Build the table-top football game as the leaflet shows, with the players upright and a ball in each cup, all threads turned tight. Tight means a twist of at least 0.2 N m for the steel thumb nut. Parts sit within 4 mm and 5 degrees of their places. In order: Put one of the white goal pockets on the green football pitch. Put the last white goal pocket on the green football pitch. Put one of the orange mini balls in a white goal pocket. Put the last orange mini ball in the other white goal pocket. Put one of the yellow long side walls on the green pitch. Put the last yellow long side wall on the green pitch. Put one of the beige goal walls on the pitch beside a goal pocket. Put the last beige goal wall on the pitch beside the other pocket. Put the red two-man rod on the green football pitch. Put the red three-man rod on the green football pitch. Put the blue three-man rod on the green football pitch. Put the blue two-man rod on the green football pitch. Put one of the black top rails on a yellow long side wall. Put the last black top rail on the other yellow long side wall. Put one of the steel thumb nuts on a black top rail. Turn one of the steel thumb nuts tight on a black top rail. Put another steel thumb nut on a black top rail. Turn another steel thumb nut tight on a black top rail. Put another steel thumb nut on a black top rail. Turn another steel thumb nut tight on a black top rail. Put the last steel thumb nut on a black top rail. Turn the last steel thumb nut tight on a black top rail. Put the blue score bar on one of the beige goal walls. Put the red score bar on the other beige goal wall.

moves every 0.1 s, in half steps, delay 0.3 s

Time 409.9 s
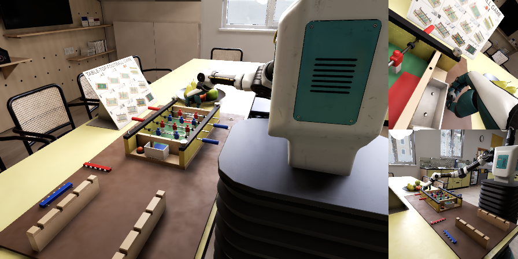C527 R497622555500600500416500555015t515533624i524565625m505562625r490540560l479540554e564562477

Rr500501498l500501499
hold
R500482496
R498462495500498500500r499501499l500501499
R492436486502490501500
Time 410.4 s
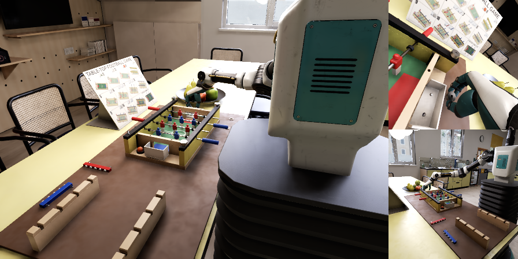C527 R497620555500600500416500555015t515533624i524565625m505562625r490541557l479540552e565561478

R479416472499476502500
R464412457499462502500
R449418444499448502500
R440430435497440501500
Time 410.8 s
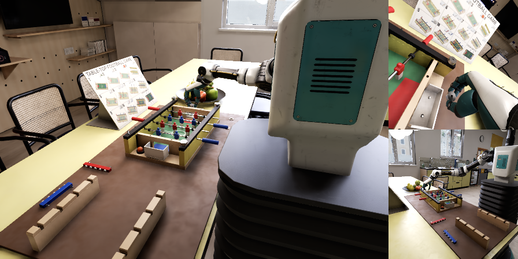C527 R496612553500600500414500551015t515533624i524565625m505562625r490542556l478541551e568558480

R438436431496438503500
R445446438496444503500
R460458453499456502500
R474472469499472502500
